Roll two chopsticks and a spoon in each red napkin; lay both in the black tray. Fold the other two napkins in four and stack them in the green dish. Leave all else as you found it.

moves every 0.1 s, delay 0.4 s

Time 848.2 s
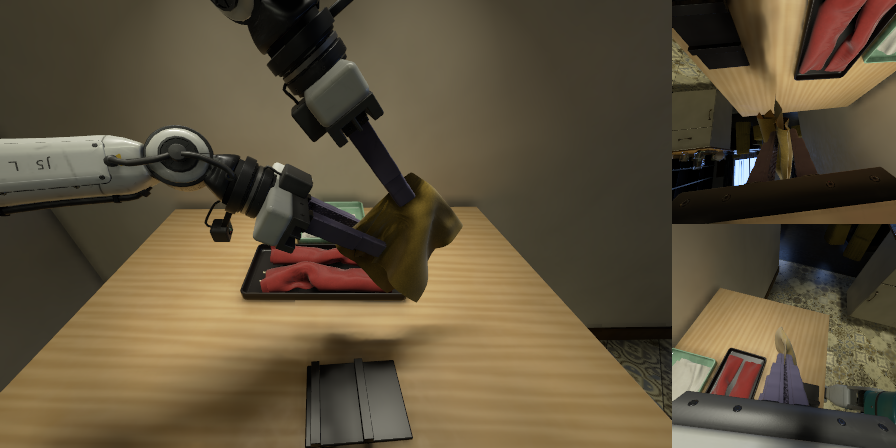C534 R523541325560580508514500401003e543485274 L516561326585551512486500599022e393521282 E500534

L500499500501500501489
L500500500
hold
L500500500500500500497
L500500500
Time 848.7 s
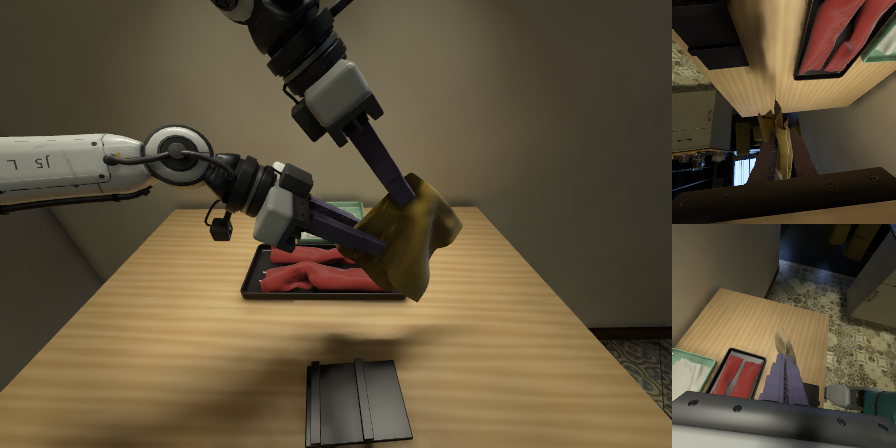C534 R523541325560580508514500401003e543485274 L516560326585552513486499599022e393521282 E500534

hold
hold
L500500500500500500497
L500500500500500500506
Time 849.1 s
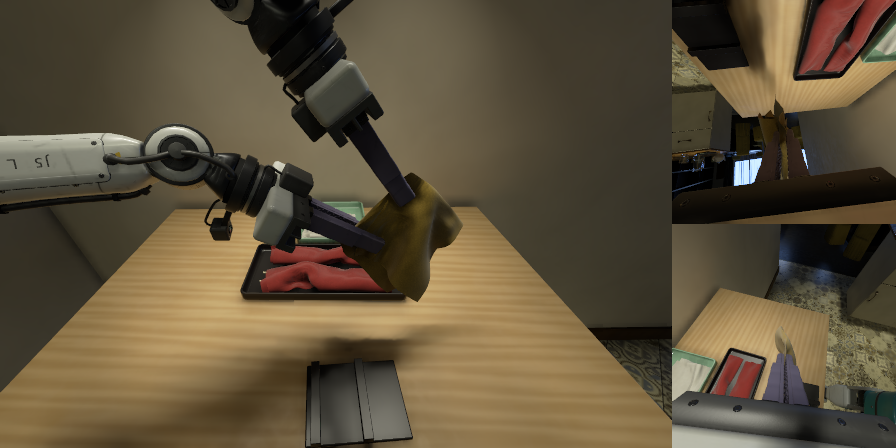C534 R523541325560580508514500401003e543485274 L516561326585552512486499599010e393521281 E500534

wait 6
L499500500
L498499500
L497498499
L497498499
L496498499
L496497498
L496497498499501499500
L496498499
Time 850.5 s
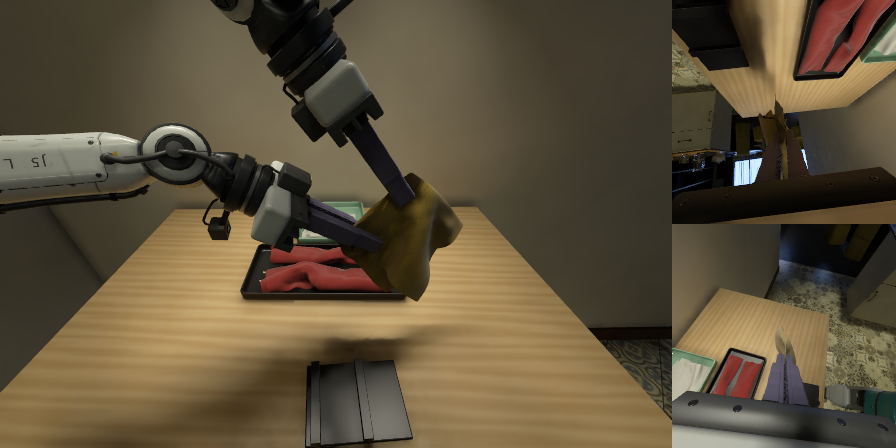C534 R523541325560580508514500401003e543485274 L515560326585552513486499599010e392521281 E500534

L495498500
L495498499
R501499500 L495498498
L495498498
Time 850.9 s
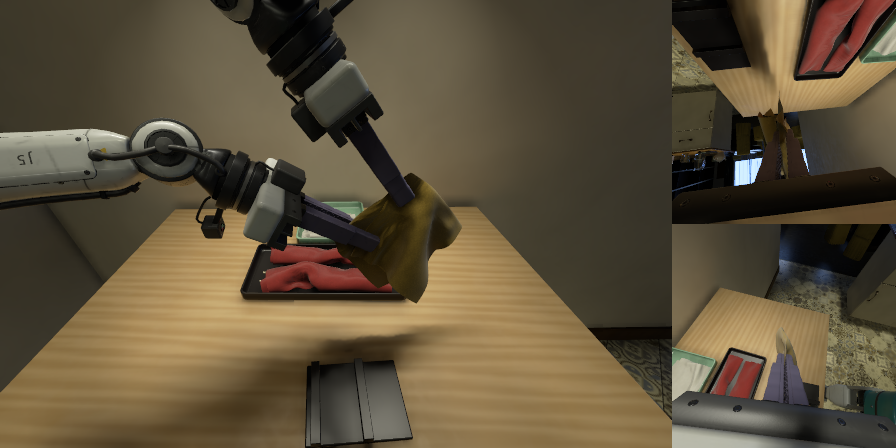C534 R523541325559580509514500401003e543485274 L513559325585551512487500599010e391521280 E500534

L495498499
L495499499
L496498499
hold
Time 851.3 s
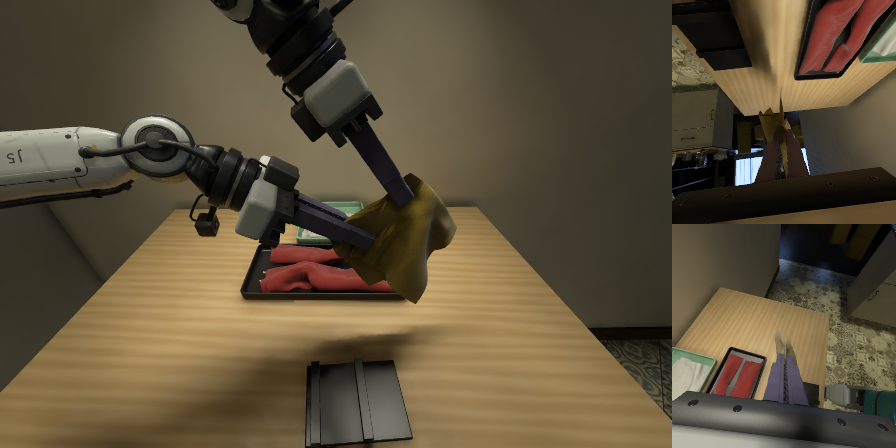C534 R522541325559580508514500401003e543485274 L512558325585551511487500599010e390521279 E500534

hold
hold
R500500500 L500500500
hold
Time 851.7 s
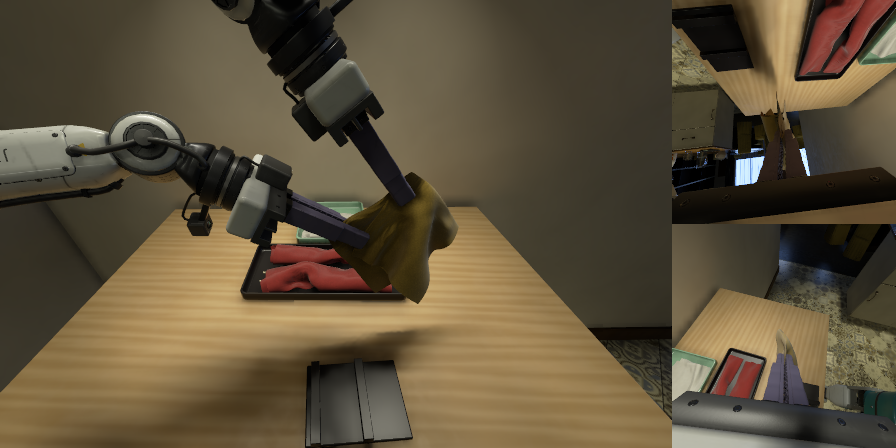C534 R523541325560580508514500401003e543485274 L510557325585551511487500599006e388522278 E500534

hold
hold
hold
L500500500500500500504
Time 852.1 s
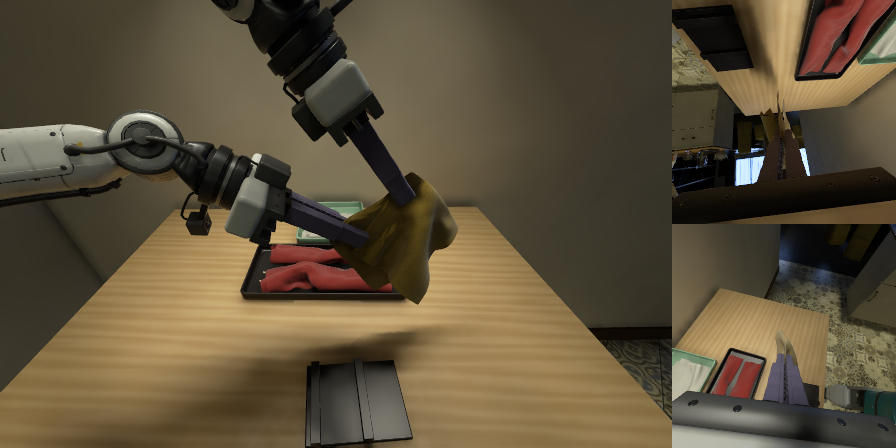C534 R523541325560580508514500401003e543485274 L510557324585551511487500599006e388522278 E500534

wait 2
L501501500
L503502501
L504503501500500500497
L505503501
L504503501
L504503501500500500509
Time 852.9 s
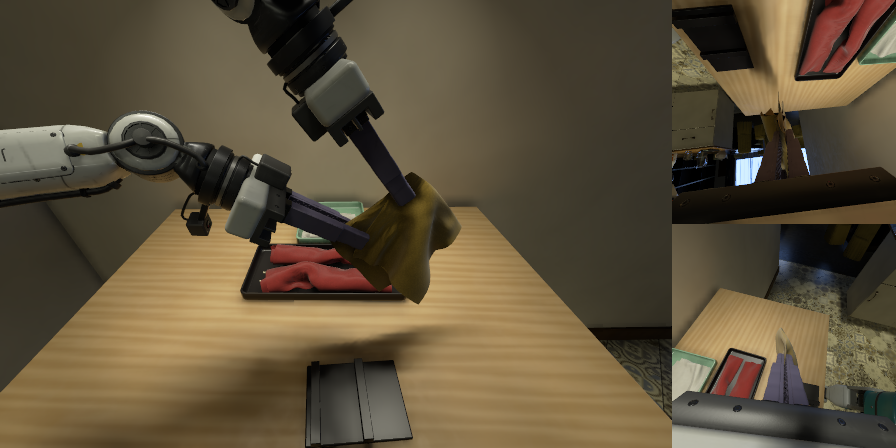C534 R523541325560580508514500401003e543485274 L510557325585551511487500599010e389522278 E500534

L505504501
L505504501
L504503501
L502502500500499500500
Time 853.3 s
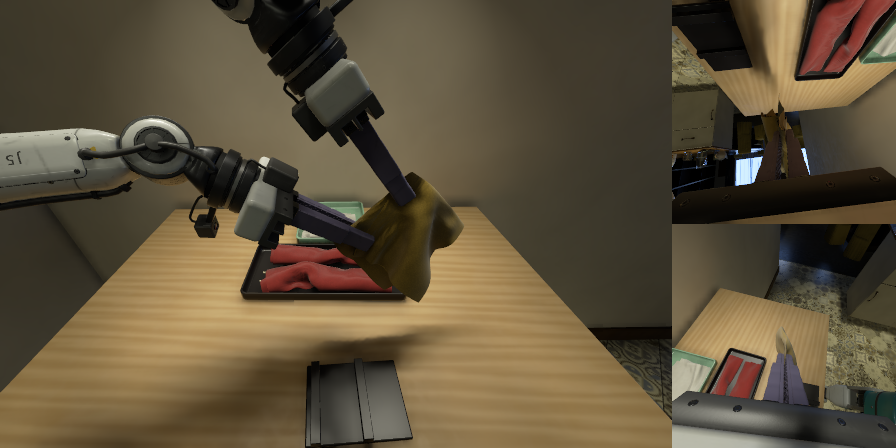C534 R523541325560580508514500401003e543485274 L512559325585551511487500599004e390522279 E500534

L501501500
L501500500
hold
hold
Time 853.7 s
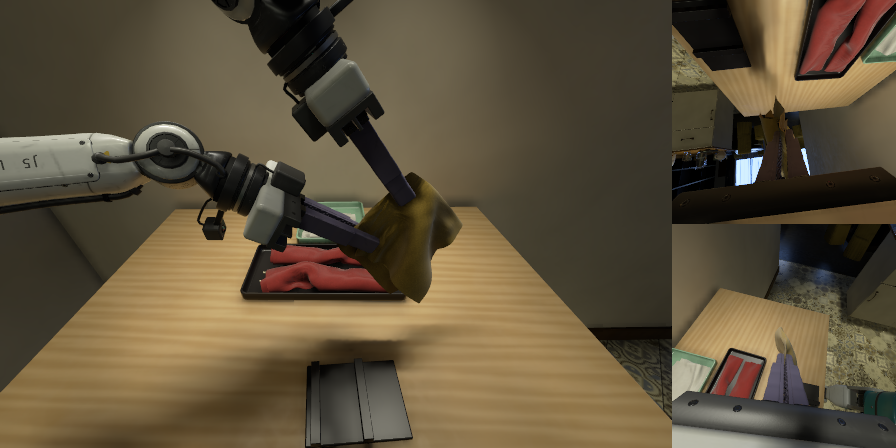C534 R523541325560580508514500401003e543485274 L514560325585551512486500599009e391522280 E500534

hold
hold
hold
hold
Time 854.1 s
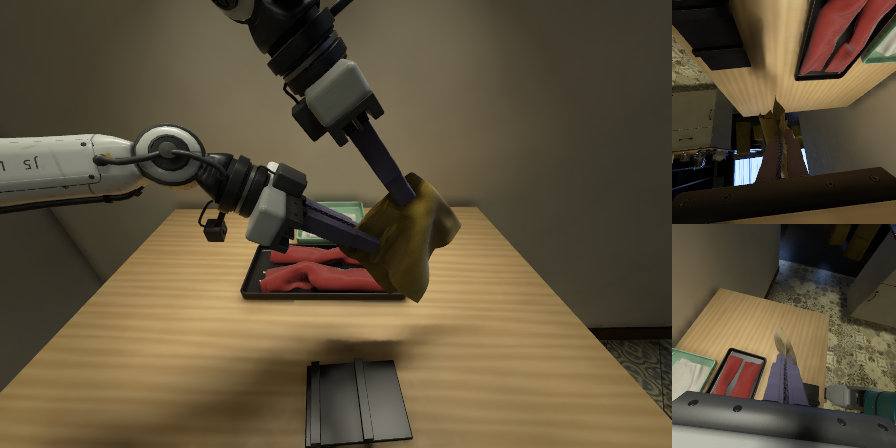C534 R523541325560580508514500401003e543485274 L514560325585551512486500599009e392521280 E500534

L500500500500500500506
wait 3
L499500500
L498499500
L497499500
L496498500
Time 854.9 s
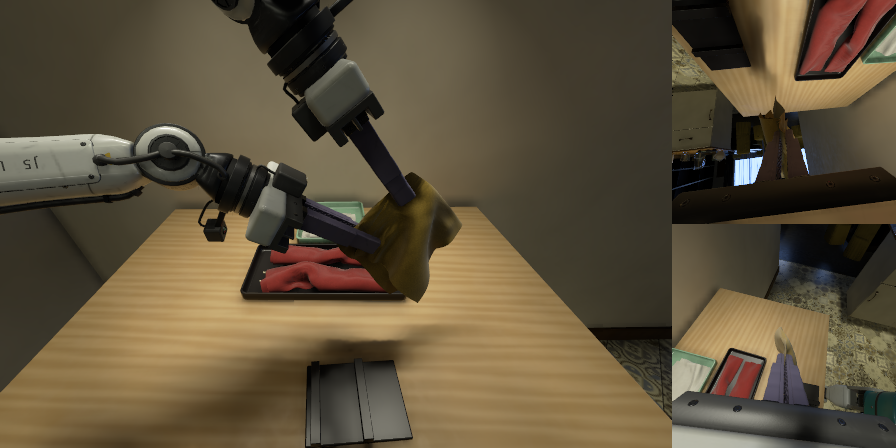C534 R523541325560580508514500401003e543485274 L514560325585551512486500599015e392521280 E500534

L495498500
L495498500
L495498499
L495498499
